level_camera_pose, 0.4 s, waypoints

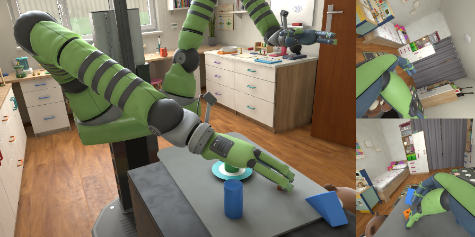R 168 326 476, 72 68 14, 37 -21 -91, 41, tips 15 13 146, 23 69 144, 6 69 143. L 380 107 880, -38 -9 -92, -91 -14 39, 118, tips 15 27 141, 23 -110 144, 6 -110 144. Camera 364, -3 36 93, 100 8 0
R542581369572568514537479409041t500500500i500500500m500500500 L595527470462491408409486539118t500500500i500500500m500500500

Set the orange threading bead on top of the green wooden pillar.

R546585371572568514537479409041m500501500
